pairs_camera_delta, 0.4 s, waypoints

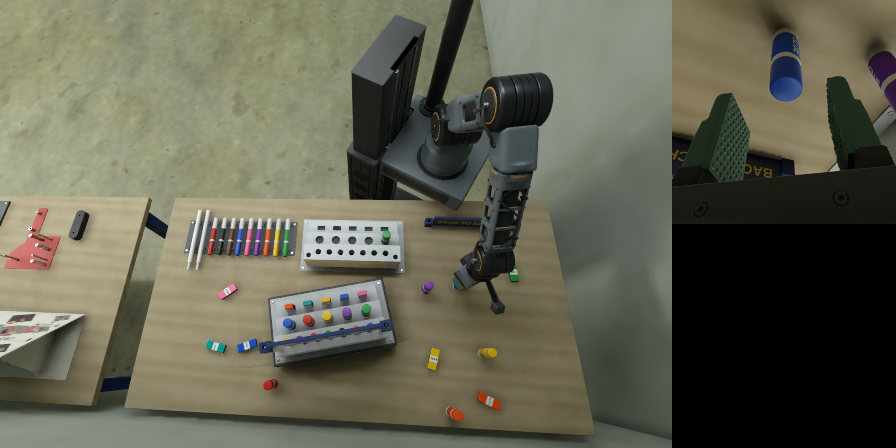R 368 151 948, 6 38 92, -88 45 -12, 55. Base. Camera 1934, -6 -37 -92

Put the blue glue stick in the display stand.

position x=+2 y=+15 z=+37 rotation rx=+0.0 ry=+0.2 rz=+0.2 | base forward=+0 left=+0 turn_left=+0.0
